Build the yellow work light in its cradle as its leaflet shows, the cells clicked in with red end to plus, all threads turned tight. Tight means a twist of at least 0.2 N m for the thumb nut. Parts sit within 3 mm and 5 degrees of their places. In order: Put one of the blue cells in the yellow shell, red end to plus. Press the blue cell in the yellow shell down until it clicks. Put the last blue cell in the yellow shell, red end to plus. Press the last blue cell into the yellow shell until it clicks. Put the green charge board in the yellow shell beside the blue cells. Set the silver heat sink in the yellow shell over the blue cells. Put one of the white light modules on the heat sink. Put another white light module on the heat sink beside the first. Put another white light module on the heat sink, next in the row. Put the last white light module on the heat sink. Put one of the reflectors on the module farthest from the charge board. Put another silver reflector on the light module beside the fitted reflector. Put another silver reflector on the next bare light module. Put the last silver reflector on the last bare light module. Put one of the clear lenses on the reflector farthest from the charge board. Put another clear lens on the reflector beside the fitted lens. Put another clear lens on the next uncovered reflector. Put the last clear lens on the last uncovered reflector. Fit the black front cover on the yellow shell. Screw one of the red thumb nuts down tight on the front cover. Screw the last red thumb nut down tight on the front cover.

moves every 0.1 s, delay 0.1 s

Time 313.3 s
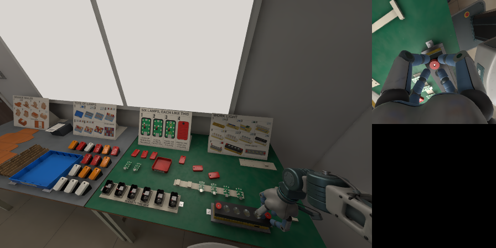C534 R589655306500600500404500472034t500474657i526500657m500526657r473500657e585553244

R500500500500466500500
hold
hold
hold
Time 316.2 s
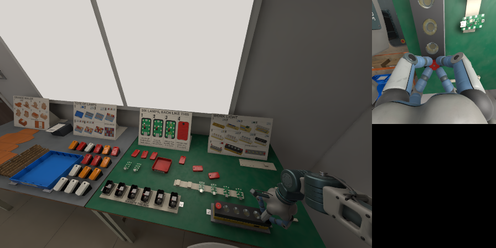C534 R589657305500600500590500544019t500482656i520500657m500520656r482500657e585554244

R500499501500529500500e495500499
R500500500500529500500e495499500
R500500500500529500500e495499499
R501499500501529500500e495499499
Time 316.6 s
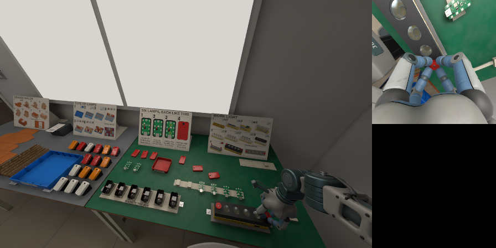C534 R589656305500600499600500503019t500482656i520500657m500520656r482500657e585554244

R501499500501529500500i477499487r523499487e494500499
R501500500500529500500i477499487r523499487e494500499
R501500500500528500500i477499487r523499487e494500500
R501499500500522499500i477499487r523499486e494500500
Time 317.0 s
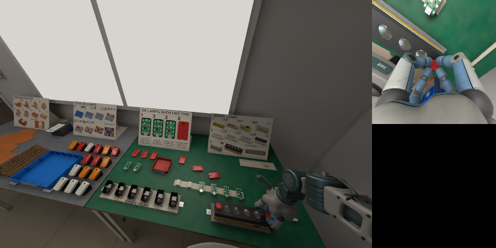C534 R589656305499600500593500462019t500482656i520500657m500520656r482500657e585554244

R501499500500515499500i477499487r523499486e494499500
R501500500500511500500i477498487r523498486e494500500
R501500500500510500500i477498487r523498486e493499500
R500500500500497500500t500513493i477498487r523498486
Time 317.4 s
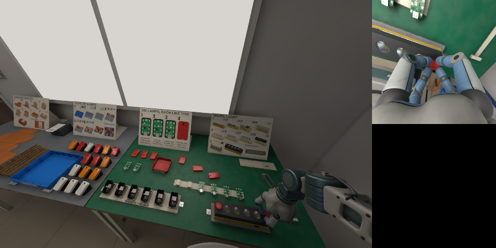C534 R589656305500600500581500441019t500482656i520500657m500520656r482500657e585554244

Ri477498487r523498486
Ri477498488r523498487
Ri477498487r523498487
Ri477498487r523498487
R500499500500502500500i477498487r523498486
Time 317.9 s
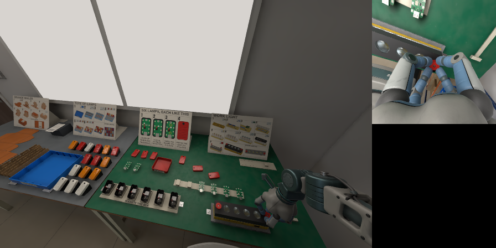C534 R589656305500600500582500443019t500482656i520500657m500520656r482500657e585554244

R500499500500505500500i477498487m501479489r523498486
R500500500500506500500i477498487m501479489r523498487
R500500500500504500500i477498487m501479489r523498487
Ri477498487m501479489r523498487
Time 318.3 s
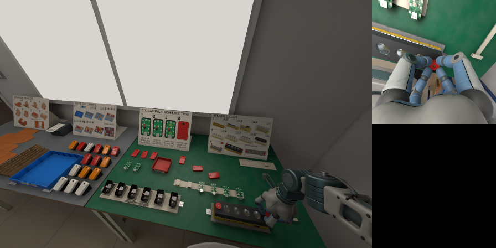C534 R588656305500600500579500439019t500482656i520500657m500520656r482500657e585554244

Ri477498487m501479489r523498487
Ri477498487m501479489r523498487
Rt500513494i477498487m501479489r523498486
Ri477498487m501479489r523498486
Rt500511495i480498490m501482491r520498489
R500499500t500505498i491499496m500492497r509499496
Rt500499500i501500500m500501500r499500500
R500498500t500497500i503500500m500503500r497500500e503497501
Rt500496500i505500500m500505500r496500500
R500495500t500485500i515500500m500515500r484500500
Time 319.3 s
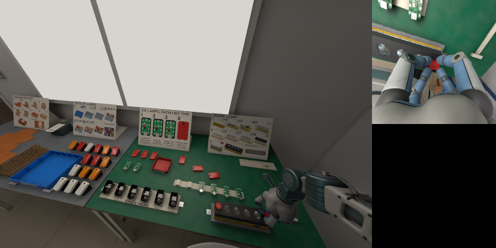C534 R588656305500600500579500438024t500479657i522500657m500523657r479500657e585553244

R500490501t500482500i517500500m500516500r481500500
R500480500i513500500m500513500r485500500
R501469500t500493501i507500500
R502460503e500499488
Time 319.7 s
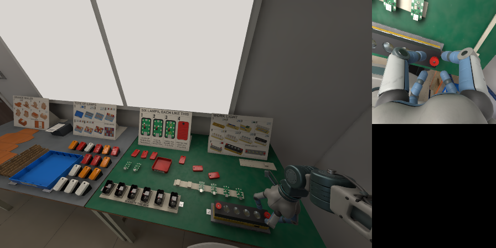C534 R588650305500600500579500438057t500462657i538500657m500538657r462500657e585554241

R504456506
R506458509
R508465514
R508475513
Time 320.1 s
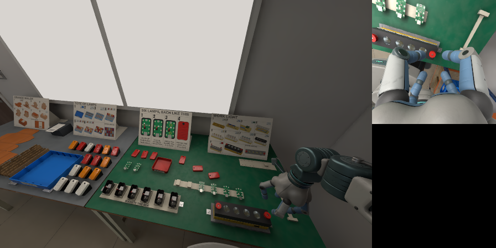C534 R591632309500600501578501438059t500461658i539500657m500539657r461500657e585554237

R506485509
R503493505
R501498502
hold
